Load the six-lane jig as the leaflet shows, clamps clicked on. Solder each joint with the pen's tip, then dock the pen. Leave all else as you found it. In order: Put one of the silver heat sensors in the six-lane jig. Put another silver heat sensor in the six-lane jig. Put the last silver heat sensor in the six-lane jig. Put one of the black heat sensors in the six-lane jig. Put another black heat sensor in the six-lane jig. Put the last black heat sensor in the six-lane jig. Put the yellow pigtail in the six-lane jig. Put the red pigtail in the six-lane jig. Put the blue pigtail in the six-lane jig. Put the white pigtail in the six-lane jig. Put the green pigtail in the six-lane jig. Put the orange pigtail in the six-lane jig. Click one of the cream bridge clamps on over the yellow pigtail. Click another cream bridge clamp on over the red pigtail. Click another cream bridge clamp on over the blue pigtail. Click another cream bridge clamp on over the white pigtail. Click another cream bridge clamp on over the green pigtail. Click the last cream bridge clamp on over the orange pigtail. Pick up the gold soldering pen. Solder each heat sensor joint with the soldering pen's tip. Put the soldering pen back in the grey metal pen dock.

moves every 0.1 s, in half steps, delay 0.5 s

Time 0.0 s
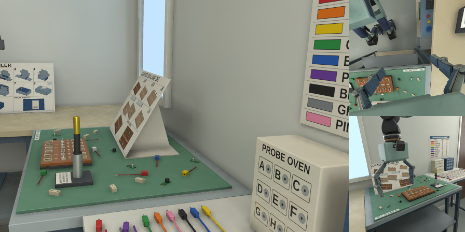C511 R331540562499600500451500587138e313461477

hold
B502497497
B509491488
B517483477
B524475469
B527471464
B528470462
B526472464
B522477470
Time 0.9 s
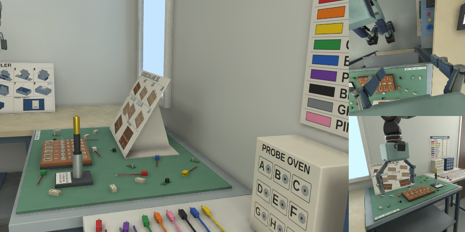C511 R337540560500600500453500588138e316461476

B515484480
B507493491
hold
hold
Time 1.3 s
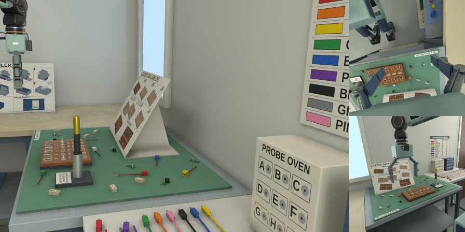C511 R361540552499600500462500592138e333461469

hold
hold
R503520525500474500460
R505544549500444500460
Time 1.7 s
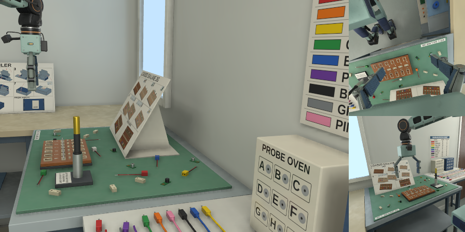C511 R377540544499600500468499595138e344461464

R507560567500426500460
R506562571500420500460
R508564575502418500460
R508568577502414500460
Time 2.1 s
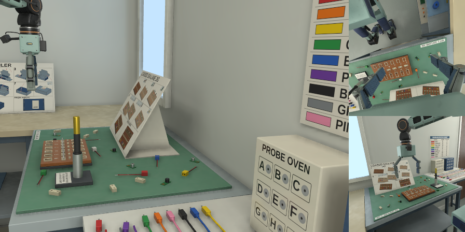C511 R377540545499600500465500594138e343461464

R508566575502416498460
R506566573504416498460
R507570567502418500467
R508572557502424500500
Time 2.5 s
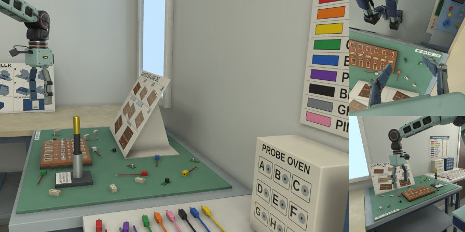C511 R378553560499600499420500560093e353465475

R504566539502448498500
R502550520502474498500
R499526506502490500500
R502508500
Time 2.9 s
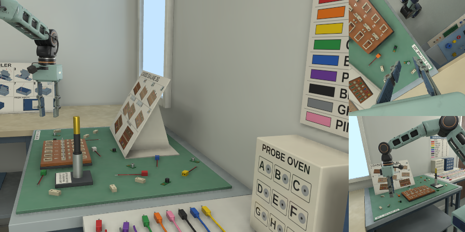C511 R379566574499600499400499508042e365475490

hold
hold
R500510500502500498500
R500520500
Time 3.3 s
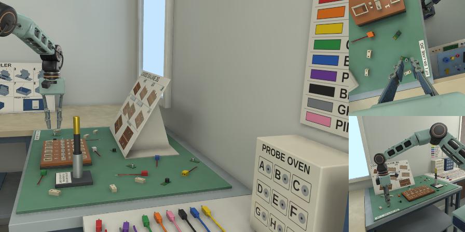C511 R380581583499600499405499467024e372484500

R500524502
R500524502500498500500
R500514500
hold
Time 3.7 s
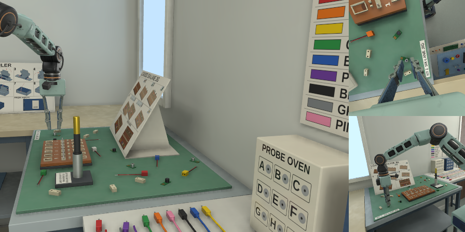C511 R380581583499600500406499467024e372484500

hold
hold
R500500500500500500483
hold
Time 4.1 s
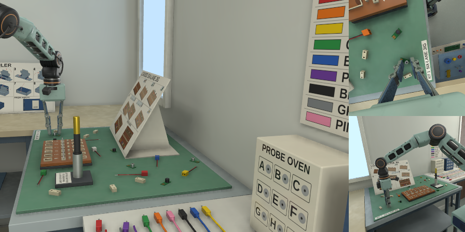C511 R380587583500600500406500466024e373485501

hold
hold
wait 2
R500496500500502500500
R502474500500516500500
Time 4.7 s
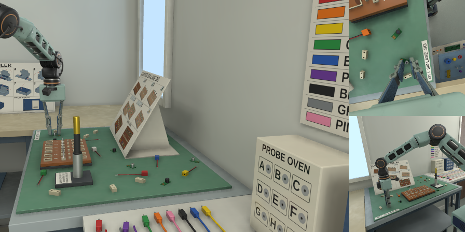C511 R380587583500600501406500466016e373485501

R504452496500534500492
R514448485500558502500
R525458475500578502500
R534472466500588502500
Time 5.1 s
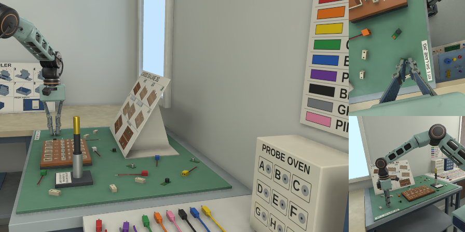C511 R380587583500600501406500466010e373485501

R536484462500588500500
R541492458498588500500
R541496458498586502500
R543498458500586502500
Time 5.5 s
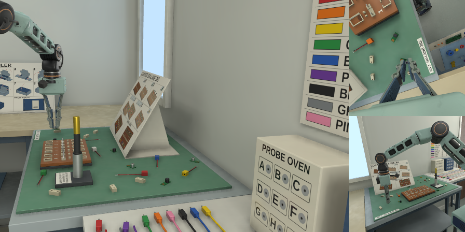C511 R381578582500600501400500491010e370482498

R543500458500588500500
R543500458498588500500
R541500458498586500500
R543502456498588500500
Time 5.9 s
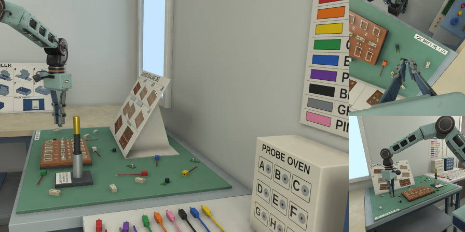C511 R389574574500600501417499556010e367477493

R543500458500588500500
R541504460500586500500
R541508460500584500500
R536516464498566498500
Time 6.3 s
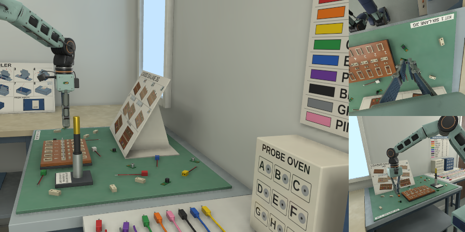C511 R399574565499600501469499595010e365474489

R525522471498540500500
R514524485500518500500
R506520497e510504497
R500512500
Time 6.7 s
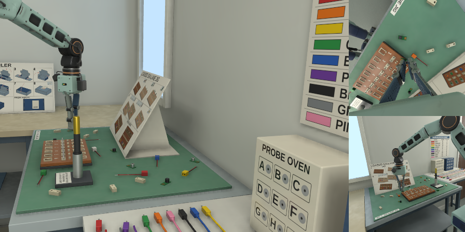C511 R408574556499600501536500593010e364473487

R500504500500500500500
hold
hold
R498502498
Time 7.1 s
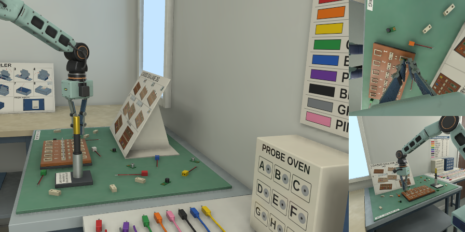C511 R414579550499600501566500575010e365473487

R496504498498500500500
R498506500
R500506500
R500504500
R500502500
